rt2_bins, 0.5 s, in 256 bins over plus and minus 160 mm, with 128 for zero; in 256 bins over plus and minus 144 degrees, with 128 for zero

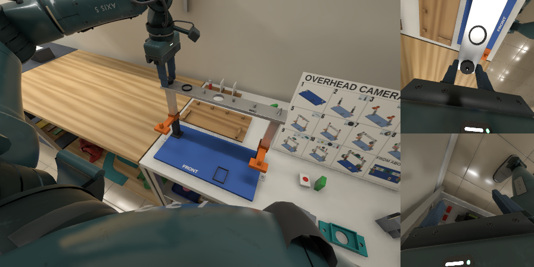R 137 -355 429, 0 -1 -100, -66 75 -1, 110. L 476 327 1055, 2 2 -100, -100 -8 -2, 40. Base. Head 26 49. Camera 100 34 1327, 60 29 -75, 44 -90 0

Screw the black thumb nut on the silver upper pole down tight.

0 128 128 128 128 128 128 0 128 128 128 127 128 184 163 128 128 128 128 128
